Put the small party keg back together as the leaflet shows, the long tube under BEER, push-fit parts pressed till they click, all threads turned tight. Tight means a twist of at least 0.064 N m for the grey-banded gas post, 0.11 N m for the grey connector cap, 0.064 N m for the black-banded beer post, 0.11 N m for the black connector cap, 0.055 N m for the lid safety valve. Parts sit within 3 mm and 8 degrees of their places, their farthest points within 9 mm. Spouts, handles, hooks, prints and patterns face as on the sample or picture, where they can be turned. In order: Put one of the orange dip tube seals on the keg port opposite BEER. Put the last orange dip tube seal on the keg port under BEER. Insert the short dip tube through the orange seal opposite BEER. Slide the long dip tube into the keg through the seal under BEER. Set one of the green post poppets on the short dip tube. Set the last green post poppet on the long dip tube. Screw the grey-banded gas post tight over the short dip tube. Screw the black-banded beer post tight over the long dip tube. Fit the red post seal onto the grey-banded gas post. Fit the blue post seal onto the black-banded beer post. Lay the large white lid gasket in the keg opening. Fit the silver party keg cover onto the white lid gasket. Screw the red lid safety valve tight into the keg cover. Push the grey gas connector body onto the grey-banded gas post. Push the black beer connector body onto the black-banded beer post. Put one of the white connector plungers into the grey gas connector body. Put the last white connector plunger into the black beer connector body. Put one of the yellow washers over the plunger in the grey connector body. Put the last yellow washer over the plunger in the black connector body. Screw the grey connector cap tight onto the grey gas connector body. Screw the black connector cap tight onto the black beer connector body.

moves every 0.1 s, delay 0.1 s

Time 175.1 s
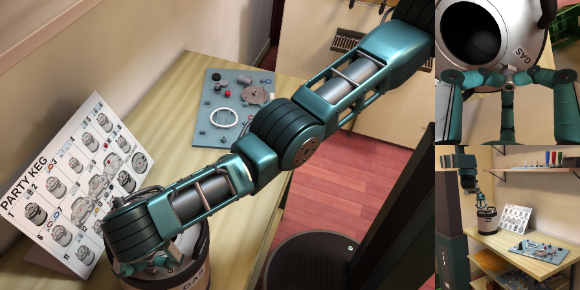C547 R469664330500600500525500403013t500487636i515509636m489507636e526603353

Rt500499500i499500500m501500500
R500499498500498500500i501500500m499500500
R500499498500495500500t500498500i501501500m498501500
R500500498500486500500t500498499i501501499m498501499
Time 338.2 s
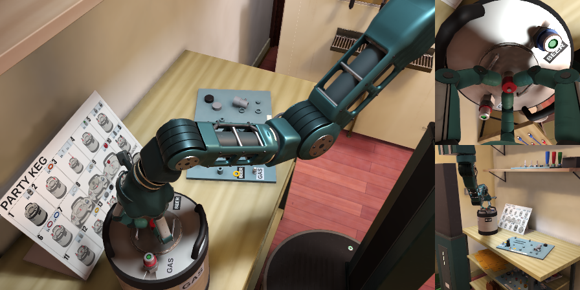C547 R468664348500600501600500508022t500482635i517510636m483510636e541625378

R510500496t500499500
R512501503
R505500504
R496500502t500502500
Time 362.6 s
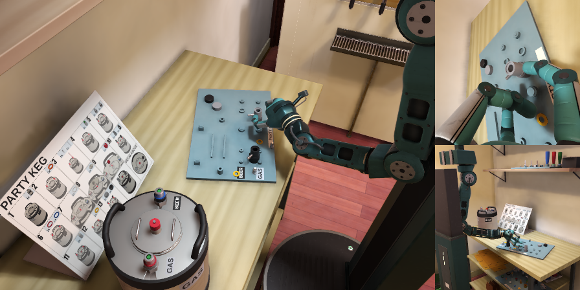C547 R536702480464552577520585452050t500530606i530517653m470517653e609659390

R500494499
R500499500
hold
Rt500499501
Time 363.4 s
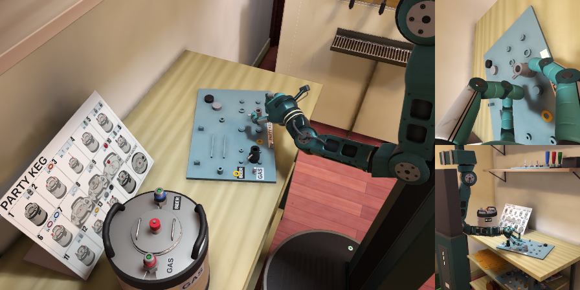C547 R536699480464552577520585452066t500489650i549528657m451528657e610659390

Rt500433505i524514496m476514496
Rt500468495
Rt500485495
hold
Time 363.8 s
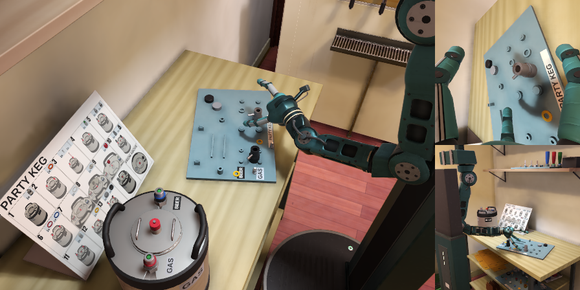C547 R536699480464552577520585452148t500420654i572542653m428542653e609659390

hold
hold
R499500501497505501500t500506500i498499500m502499500
R499499502494510503500t500512500i493496499m507496499
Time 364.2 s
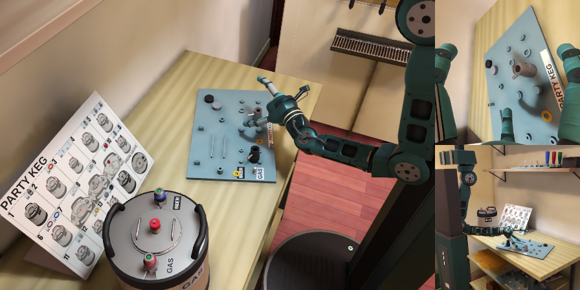C547 R537699480465553577518585450148t500417652i572542653m428542653e609659391

R497499504490514504500t500512500i490494499m510494499
R497500504488517505500t500509500i491495500m509495500
R497500504485519505500t500506500i490494500m510494500
R497500504484521506500t500504500i490494500m510494500
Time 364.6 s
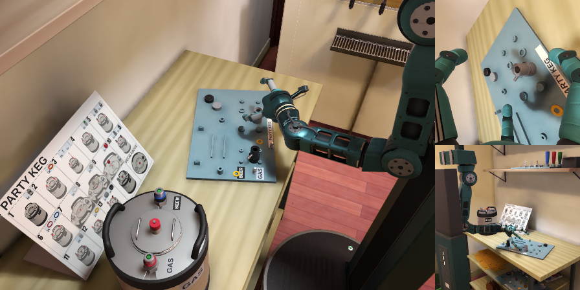C547 R536699482479563574500576435122t500431653i560535653m440535653e605661397

R496499505484522506500t500504500i490494500m510494500
R496500505484522506500t500506500i490494500m510494500
R497500505483521506500t500507500i490494500m510494500
R497500506483521506500t500508500i490494500m510494500
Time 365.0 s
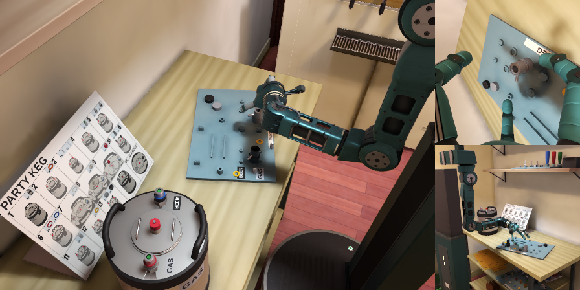C547 R535699483494578562472558424098t500438653i547527653m453527653e592662403

R497499506484522506500t500508500i490494498m510494498
R497499506484522506500t500509500i490494493m510494493
R498499506484522506500t500509500i490494489m510494489
R498499506484522506500t500509500i489494487m511494487
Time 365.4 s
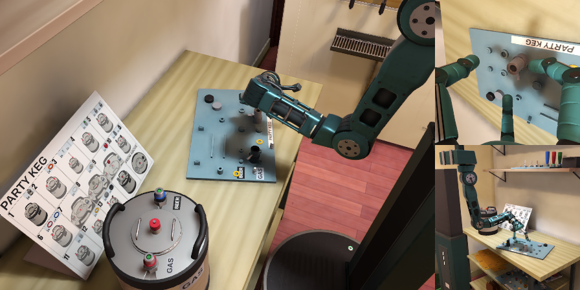C547 R534700485502590543444537425069t500449653i534519646m466519646e578661412

R498499506484522505500t500512493i490494490m510494490
R498499506484522506500t500512489i497498495m503498495
R498499507484521506500t500511486i498499498m502499498
R499500507484521506500t500511490i498499500m502499500
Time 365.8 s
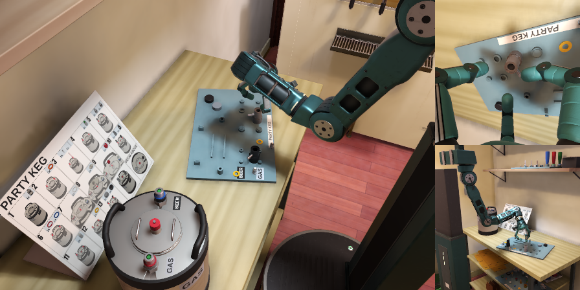C547 R533700487504598520421516440047t500465642i526515636m474515636e567656423

R499502506485520506500t500506500i496498499m504498499
R499505505487518505500t500495505i499499500m501499500
R499513503491512503500t500498499
R500519501496506501500t500502495
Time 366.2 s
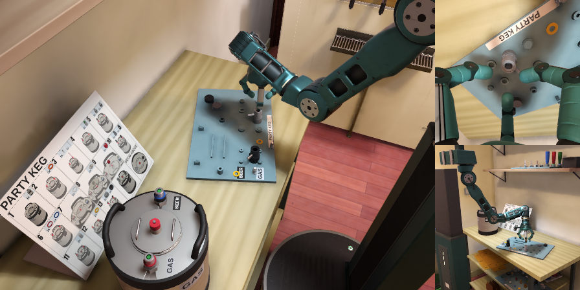C547 R532702489500600501408501460042t500466641i524514636m476514636e562651434

R500515500t500505495
Rt500504498
R500500500i499500500m501500500
Ri500500501m500500501
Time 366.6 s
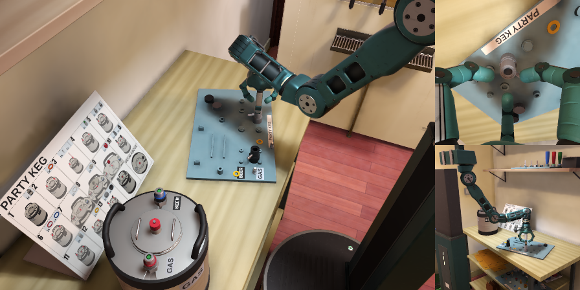C547 R532706489500600500408500461039t500472636i524514636m476514636e562651434

R500502500t500501500i500500501m500500501
R500510499i501500500m499500500
R500518498499500501500
R500520498
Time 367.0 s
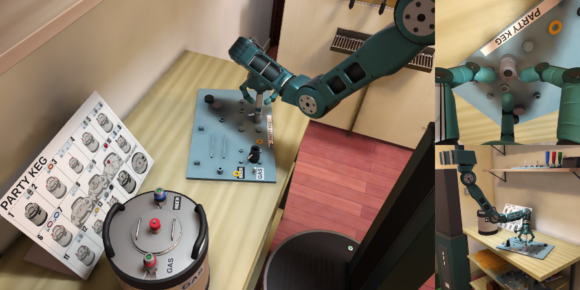C547 R532710488500600500408500461039t500472636i524514637m476514637e562651434

R500517500
R500510500
hold
hold
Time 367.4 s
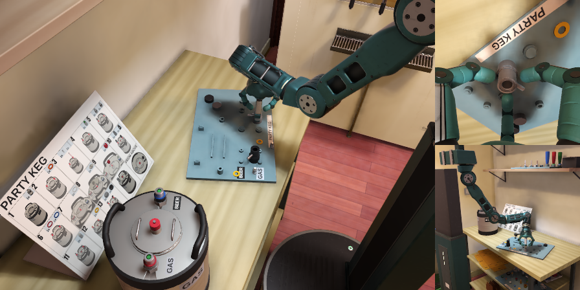C547 R532714488499600500408499461039t500472636i524514637m476514637e562651434

hold
Rt500505500i496497500m504497500
hold
Rt500504500i496497500m504497500
Rt500503500i496497500m504497500
Ri496497500m504497500
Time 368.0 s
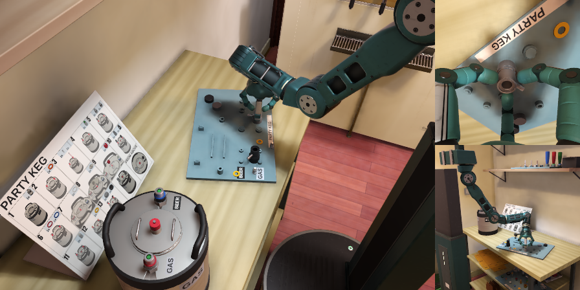C547 R532714488499600500408499461029t500477636i520511637m480512637e562651434

Rt500503500i496497500m504497500
Rt500501500i495497500m501500500
Rt500502498i496497497m504497497
Rt500506496i491495493m509495493
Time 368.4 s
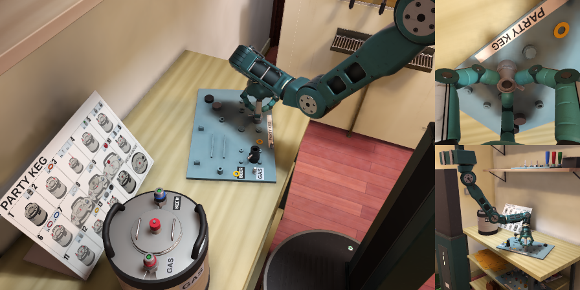C547 R532714488499600500408499461024t500479637i516509638m482510637e562651434

Rt500509494i488493490m513492490
Ri489494492m512493492
hold
hold
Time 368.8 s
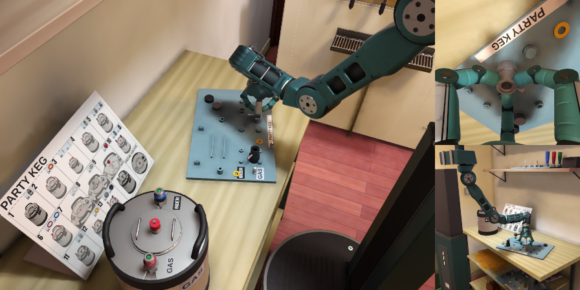C547 R532714488499600500408499461021t500480635i515509636m483510636e562651434

R496489499500497500500
R489478496500493500500
R475473490501486500500
R463475482500479500500
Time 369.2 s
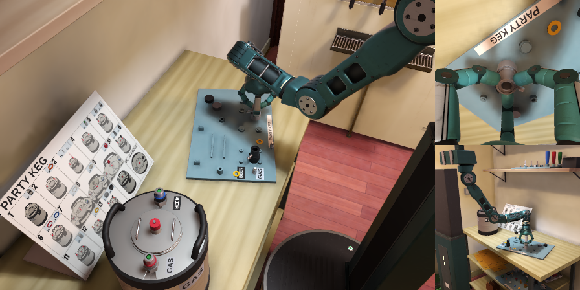C547 R528707486499600500412500453021t500480635i515509636m483510636e561651433

R454476476500474500500
R451475473500472500500
R451474470500471500500
R453475467500471500500
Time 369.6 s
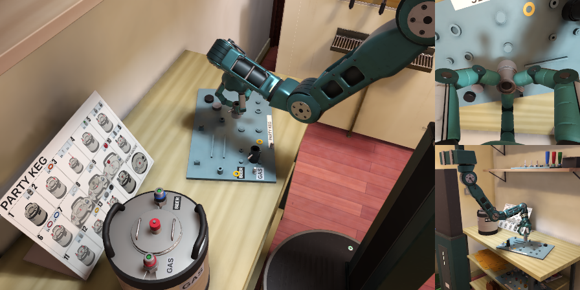C547 R509697475500600500437500423021t500480635i515509636m483510636e553649427

R455475463500471500500
R456474460500472501500
R458474458500472501500
R460474456499472501500
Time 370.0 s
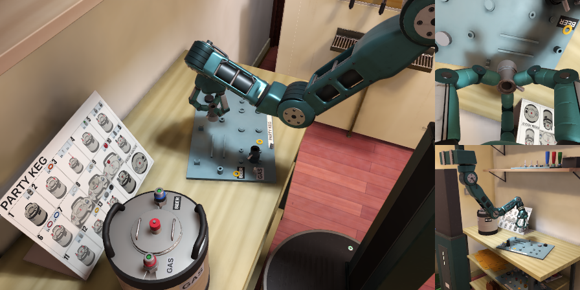C547 R491687459500600500472500404021t500480635i515509636m483510636e546647420

R463474454499472500500
R465474452500472500500
R468474450500473500500
R471474448500473501500
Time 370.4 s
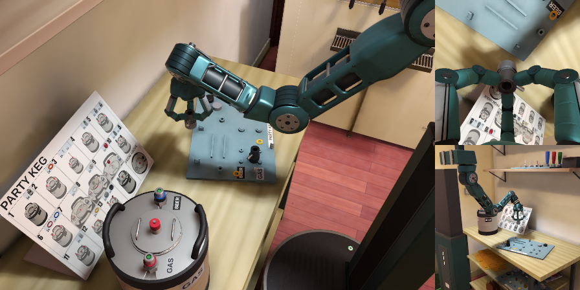C547 R477676439500600500512500401021t500480635i515509636m483510636e539644412

R474474447499473501500
R476474446499474500500
R479474445500474500500m511492492
R482474444500474500500m511492492
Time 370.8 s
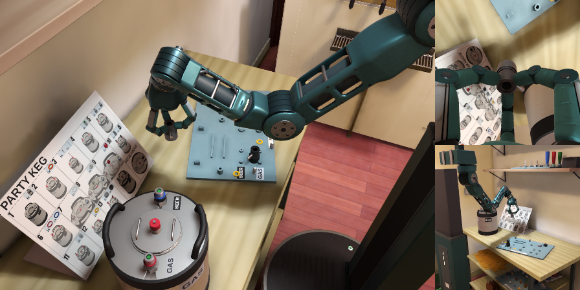C547 R467665417500600500548500412021t500480635i515509636m483510636e533639402

R485474443499475500500m511492492
R487474442499475500500m511492492
R490474441499475500500m511492492
R493474441500475500500m511492492
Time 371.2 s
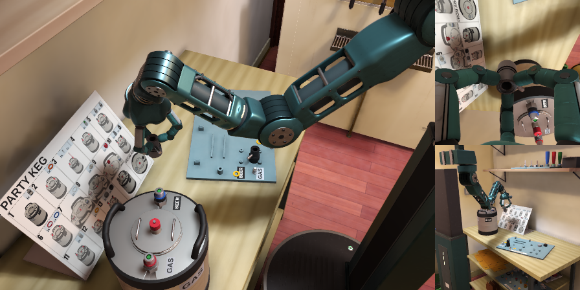C547 R462655393500600500576500435021t500480635i515509636m483510636e529634392

R496475440500475500500m511492493
R499478440499475500500m511492493
R502483439499475501500m511492493
R505488437499474501500m511492492
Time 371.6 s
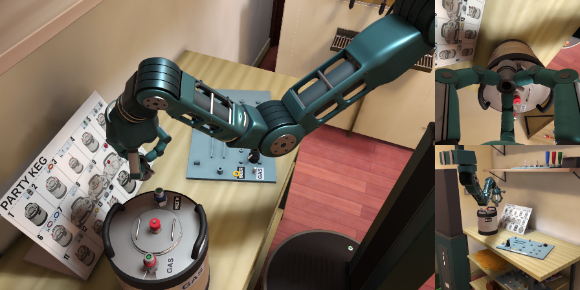C547 R461646368500600500594500465021t500480635i515509636m484510636e527628380

R508492436500474500500m511492492
R511494438500475500500m511492492
R513495441499477500500m511491492
R514497448499479500500m511491492
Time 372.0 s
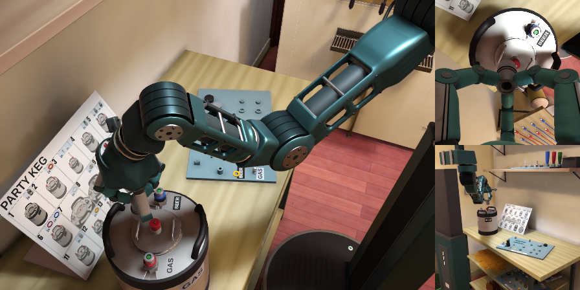C547 R466643342500600501600500501021t500480635i515509636m484510636e530625369

R511501461499484500500m511491492
R508506474499489500500i489493492m511491492
R504505487499494500500i489493492m511491492
Ri489493492m511491492
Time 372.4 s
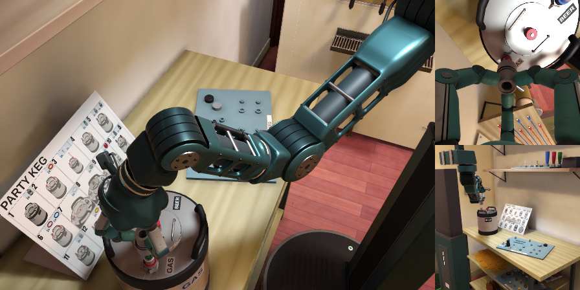C547 R470644330500600500598500518021t500480635i515509636m484510636e532624364

Ri489493492m511491492
R500500501i489493492m511491492
Ri489493492m511491492
Ri489493492m511491492
Rt500507496i489493492m511491492
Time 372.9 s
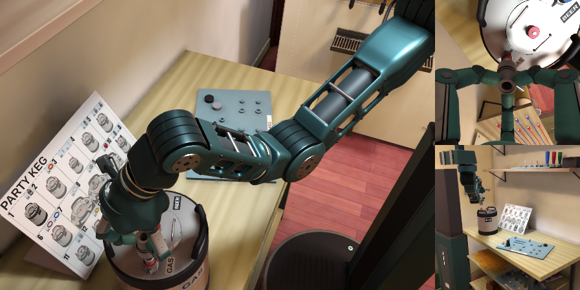C547 R470645330500600500598500518021t500480635i515509636m484510636e532624364

R500500501i489493492m511491492
Ri489493492m511491492
Ri489493492m511491492
R500500500i489493492m511491492
Ri489493492m511491492
R500505500i489493492m510491492
R500513499498501499500i489493492m510491492
R500520499i489493492m510491492
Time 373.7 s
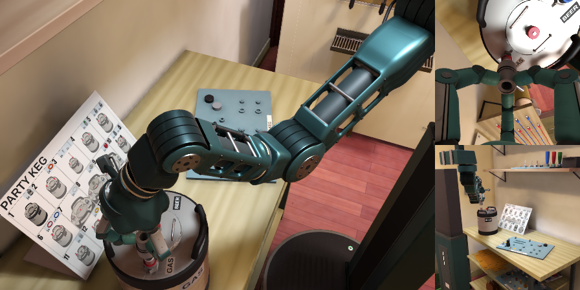C547 R470646330500600499598500518021t500480635i515509636m484510636e533625365

R499521499i489493492m510491492
R500518500i489493492m510491492
R500514500i489493492m510490492
R500509500i489493492m510490492
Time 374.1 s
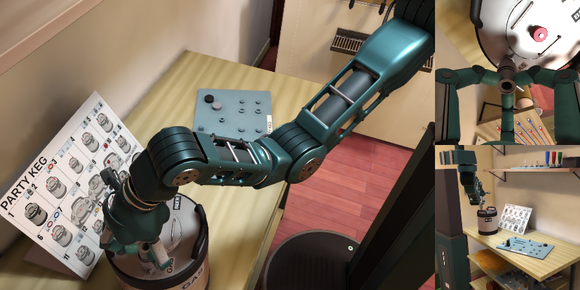C547 R470654330501600498598500518021t500480635i515509636m484510636e535629366

Ri489493492m510490492
R500501500i489493492m510490492
Ri489493492m510490492
Ri489493492m510490492
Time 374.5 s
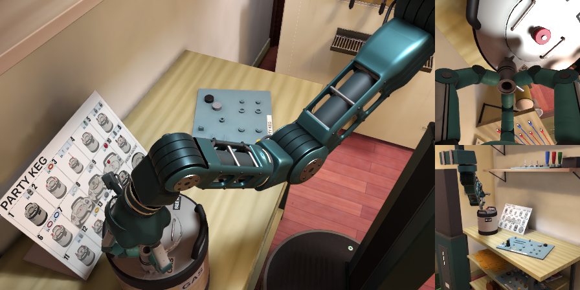C547 R470656330500600498598500517021t500480635i515509636m484509636e535629366

R500502500t500512492i483489486m517487486
R500504500t500517488i478487479m522484479
R500507500i478486479m522484479
R500509500i478486479m522484479
R500512500i478486479m522484479
R500514500i478486479m522484479
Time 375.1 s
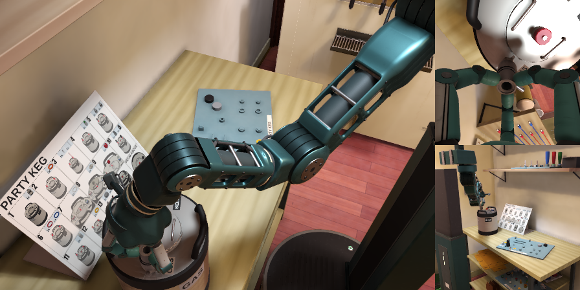C547 R470656330499600497598501517022t500480635i516509635m483510635e535629367

R500517500
R500519500
R500521500
R500524500
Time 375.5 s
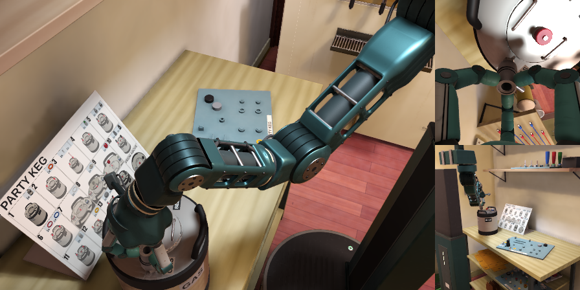C547 R470656330498600497598502517022t500480634i516509634m483510635e536630367

R500524500
hold
hold
R500519500
R500514500
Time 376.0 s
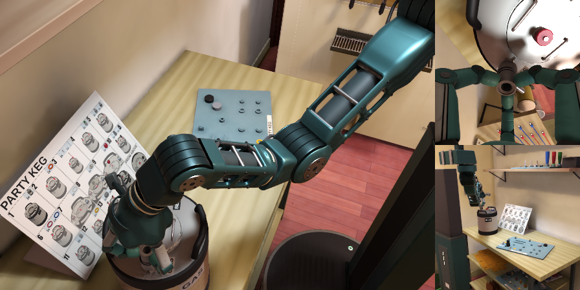C547 R470657330498600496598503517022t500480634i516509633m483510634e536630367

R500509500
R500505500
R500500500
R500496500
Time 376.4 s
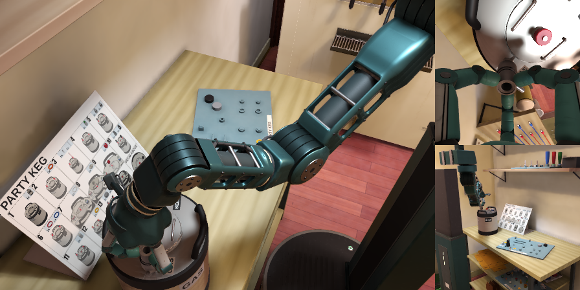C547 R470656330500600497598500517022t500480634i516509635m483510635e535630367

hold
hold
hold
Rt500509495i487492491m514492491
R500497500t500500499i499500500m501500500
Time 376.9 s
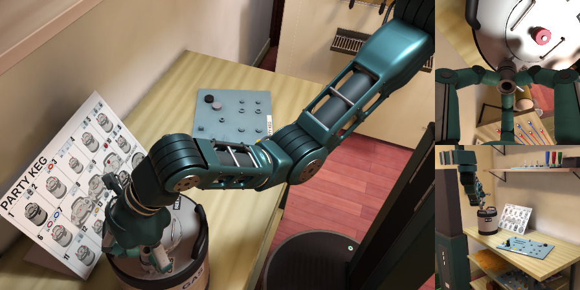C547 R470656330501600498598500517021t500480635i516509636m484509636e535629366

Rt500499500i501500500m499500500
Rt500498500i501501500m499501500
Rt500498499i501501499m498501499
Rt500497499i502501499m498501499
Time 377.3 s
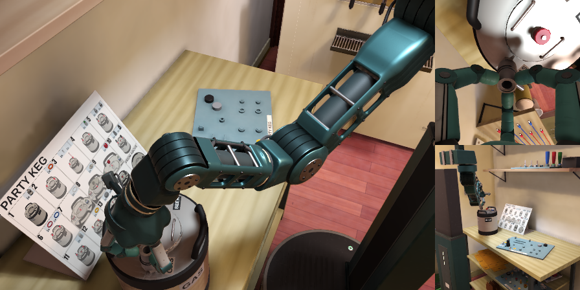C547 R469655330501600498598500517026t500478635i518510637m482511636e535629366

Rt500494500i506504499m495503499
Rt500496501m495503500
Ri504502501
Rt500499501i502501501m498501501
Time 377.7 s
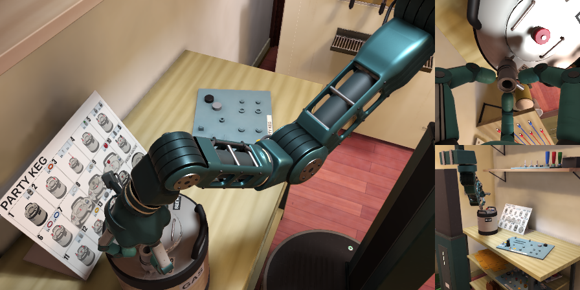C547 R469655330501600498598500517038t500473636i523513636m477514636e535629366

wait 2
R500495500
R500487500
R500484500
hold
